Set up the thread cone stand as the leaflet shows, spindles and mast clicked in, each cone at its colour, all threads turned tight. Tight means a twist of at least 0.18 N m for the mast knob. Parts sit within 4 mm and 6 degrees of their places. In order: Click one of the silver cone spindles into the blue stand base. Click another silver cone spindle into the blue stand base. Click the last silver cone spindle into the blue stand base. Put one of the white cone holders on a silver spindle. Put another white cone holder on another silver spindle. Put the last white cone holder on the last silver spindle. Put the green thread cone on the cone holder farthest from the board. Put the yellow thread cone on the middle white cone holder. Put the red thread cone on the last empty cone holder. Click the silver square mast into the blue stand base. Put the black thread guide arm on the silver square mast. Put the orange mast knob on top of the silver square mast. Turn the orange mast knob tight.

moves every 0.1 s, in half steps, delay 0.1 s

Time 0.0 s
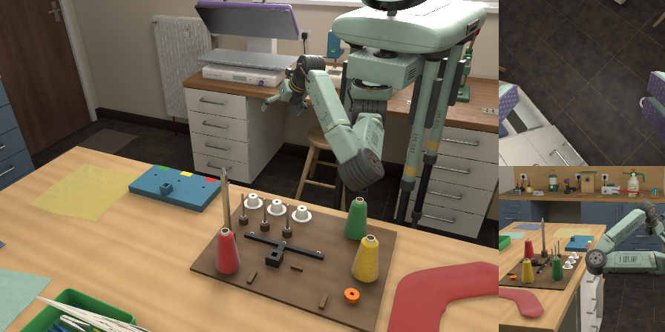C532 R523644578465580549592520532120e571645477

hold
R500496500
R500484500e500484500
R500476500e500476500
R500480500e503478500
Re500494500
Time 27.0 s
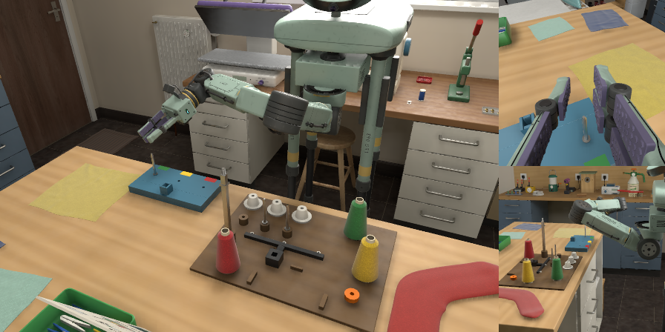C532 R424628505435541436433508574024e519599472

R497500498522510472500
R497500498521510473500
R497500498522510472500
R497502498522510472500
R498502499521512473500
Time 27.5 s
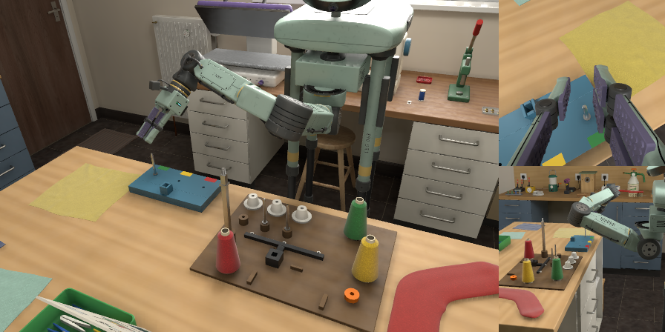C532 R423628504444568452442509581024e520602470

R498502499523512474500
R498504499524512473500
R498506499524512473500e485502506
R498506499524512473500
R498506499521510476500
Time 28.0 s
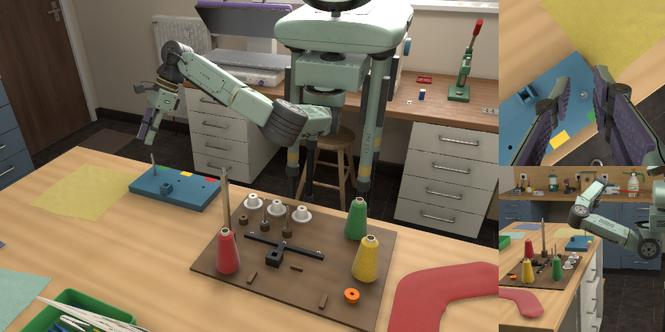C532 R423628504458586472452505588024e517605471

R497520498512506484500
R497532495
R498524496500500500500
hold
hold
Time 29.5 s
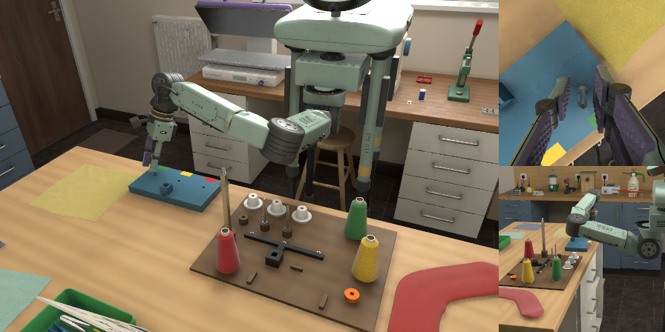C532 R422651503469594485458500591024e516616467

R499500502500500500476
hold
R500500500
hold
hold
hold
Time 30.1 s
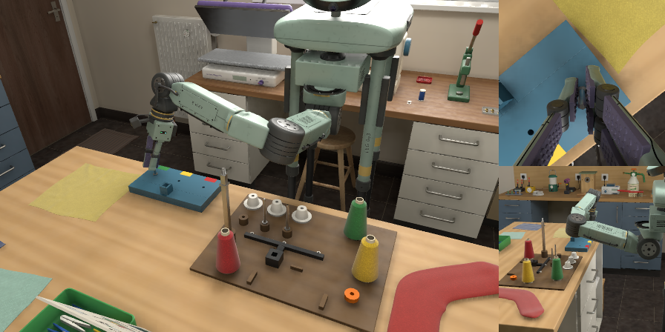C532 R422651503469594485458500591007e516616467

hold
hold
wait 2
R500508500
R500518500
R500528500
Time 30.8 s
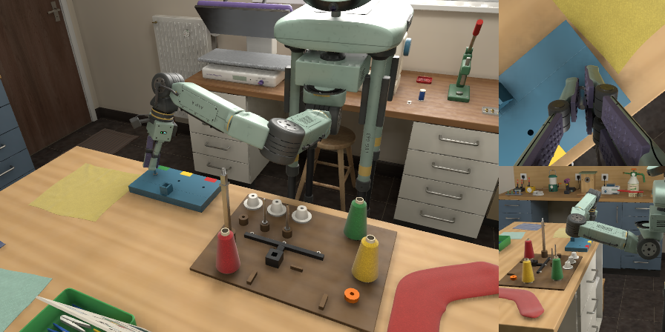C532 R422651503469594485458500591005e516616467

R500536500
R501542498
R500538500
R500530500
hold
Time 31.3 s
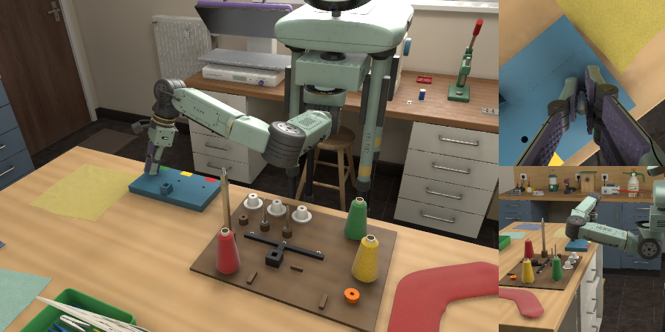C532 R422655503468593485457500590006e517618466

hold
R500516500
R500510500
R500502500
R500496500
R500494500
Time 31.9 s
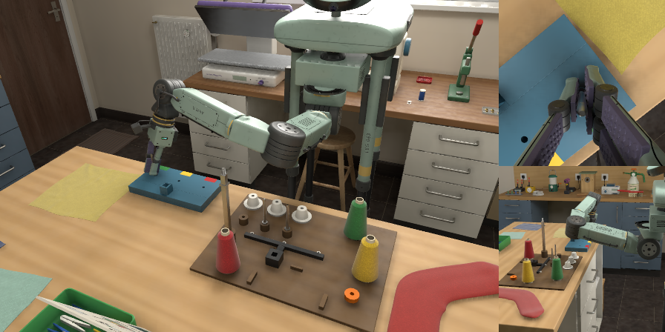C532 R422655503469594485457500590005e517618466

hold
hold
R500494500500502500512
hold
hold
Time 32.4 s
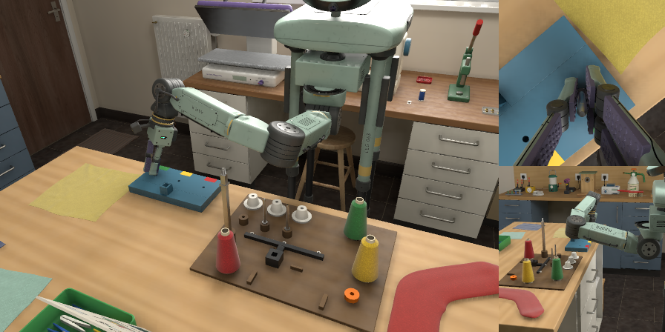C532 R422654503469594486458500591011e517618467

hold
R502488501
R502464501
R500434500e494474511
R500412500e493464515
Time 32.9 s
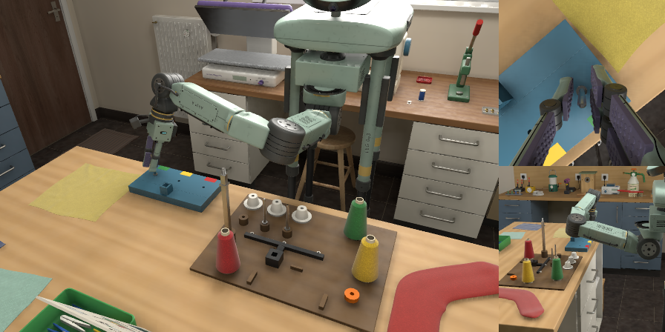C532 R422651503469594486458500591018e517616467

R517412488500496500506
R544434466500488500500
R568462446500482500500
R581480436501480498500
R585490434500480497500
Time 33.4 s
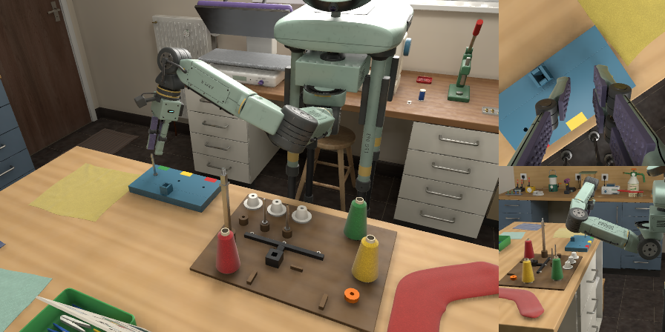C532 R430633497470594484452500588024e523608467

R586494435500480497500e579510473
R587494434501480498500e590496482
R587496431501478498500e601480490
R589494432500478497500
R589494432500478497500
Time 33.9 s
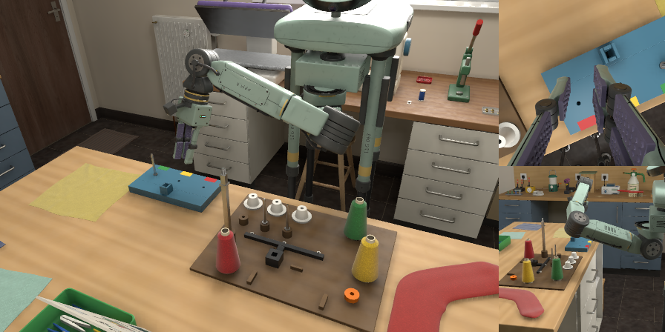C532 R453631480474594479436500577024e547606461

R587496434501480498500
R587494434501480498500
R589492432500478500500e595486518
R587492434498478499500e593482524
R586492435498480499500
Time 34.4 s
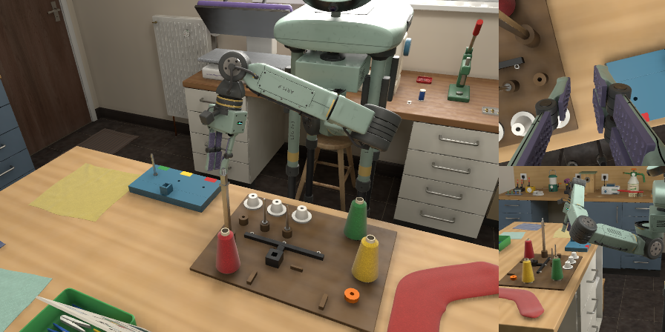C532 R479629460479594474422500562024e571606462

R587494434500480500500
R582498434500480500500
R578502439498478499500
R563512452497482500500e557496527
R537530473e544492525
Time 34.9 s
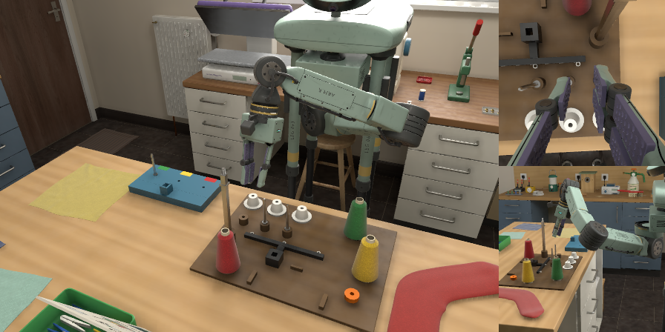C532 R501628444484594470411500546024e591608468

R517532488
R504518495
hold
hold
hold
R500526500
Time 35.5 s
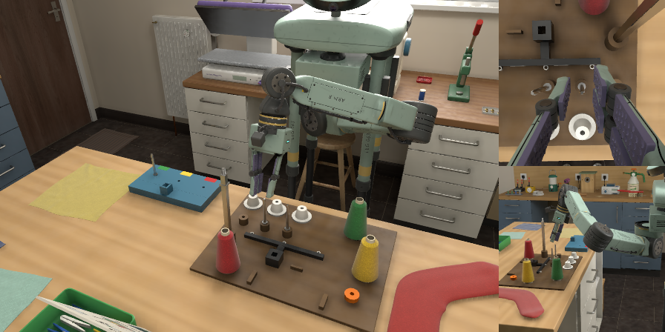C532 R504633441484594469411500545024e597608471

R502552501
R502574501
R500580500
R500570500
R500552500
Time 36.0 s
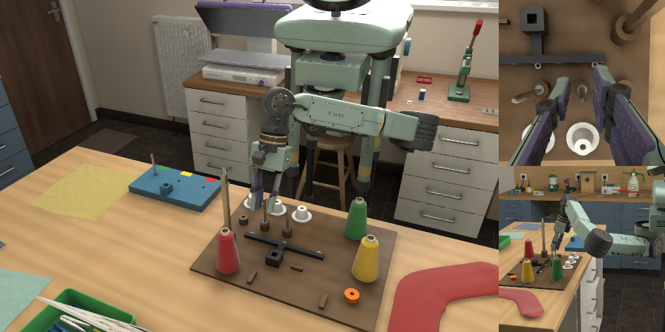C532 R504647442484594469411500545024e600614470

R500528500
hold
hold
R502500501501500498476
hold
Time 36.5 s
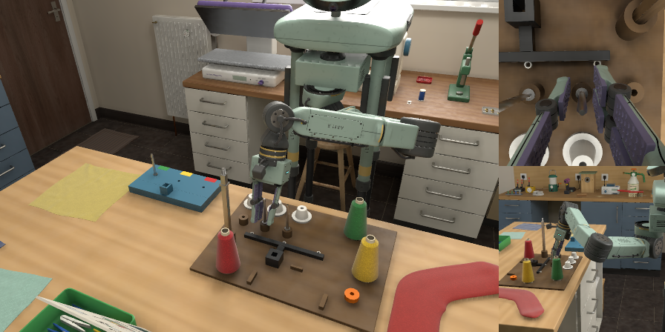C532 R504654442484594469411500545024e601617470

hold
hold
hold
hold
hold
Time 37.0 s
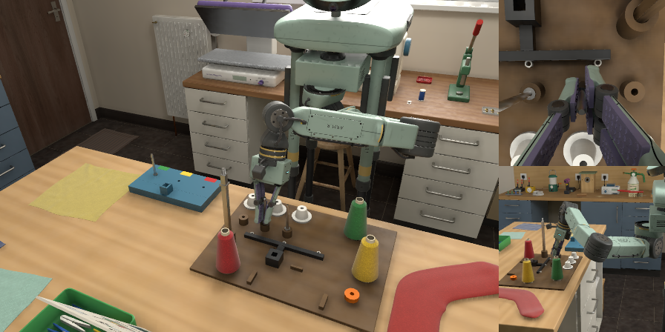C532 R504654442485594469411500545006e601617470

hold
hold
hold
R500474500
R493448505
R470446525500508500500
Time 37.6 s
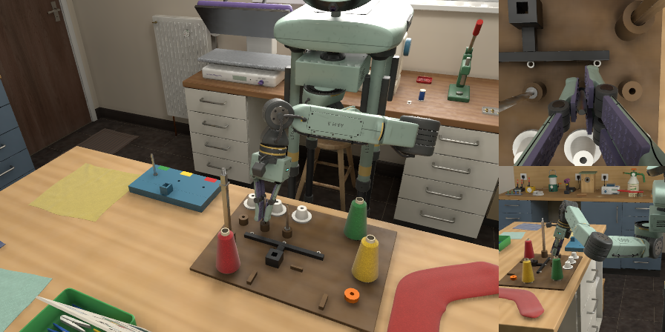C532 R504650442485594470411500545006e600616470

R446462547501518498500
R425480563501524498500
R413492572503526500500e427486473
R410498577503528500500e423494472
R411500575502528501500
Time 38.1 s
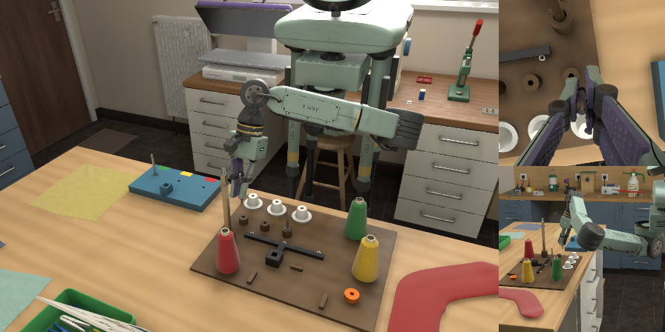C532 R487643456481595474420500560006e588609466

R412500573502528501500
R412500576502530501500
R412500576502530501500
R412500573500528503500
R412500573500526503500
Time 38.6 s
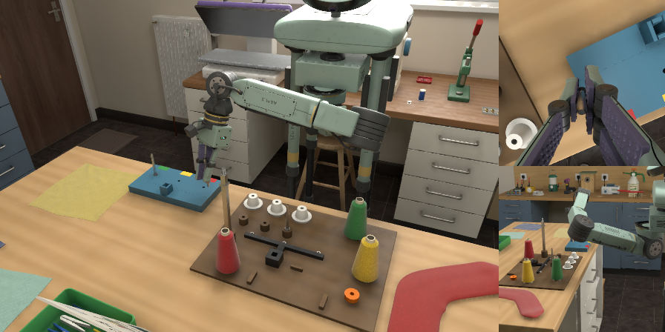C532 R466643474475595480436500577006e565606461

R415500573500528503500e410500501
R423502566500528503500e419506503
R435510553500524503500e434510504
R456526537500514503500
R476536522
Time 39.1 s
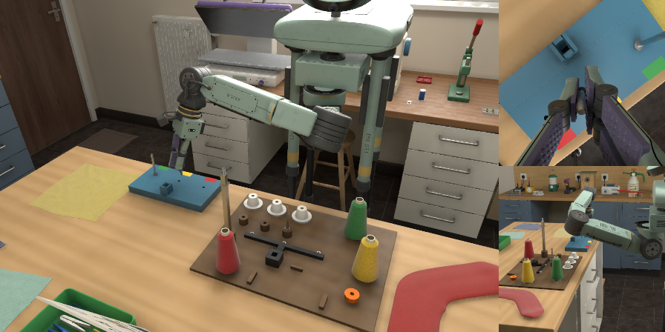C532 R445644491470595487457499590006e543606462

R491528508
hold
hold
R500500500
R500502500
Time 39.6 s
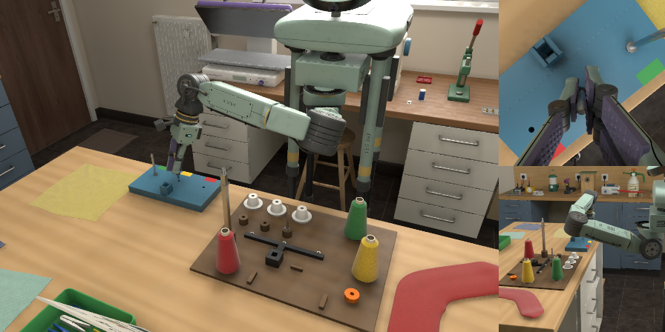C532 R441649494469594487459499591006e540608462

R501508498
R501514496497502500500
R501520496
R500520500
R502522501
